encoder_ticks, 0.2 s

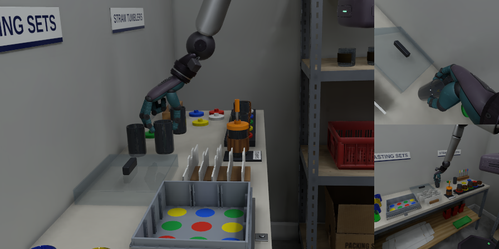R joints -12 72 3 85 6 -14 -9, 629 155 94, 0 0 -100, 97 23 0, 45, tips 15 14 124, 24 73 125, 7 75 125, -10 40 59, -21 40 53. Torso joints 899. Base. Camera 373 1251 385, 16 -95 -25, -99 -16 -5
1917,2867,2081,3010,2118,1889,1951,45,15,14,124,24,73,125,7,75,125,-10,40,59,-21,40,53,899,0,0,2048

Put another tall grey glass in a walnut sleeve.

1970,2768,2100,3138,2086,1863,1949,30,16,32,122,23,64,124,6,66,123,-10,41,58,-21,41,53,899,0,0,2048
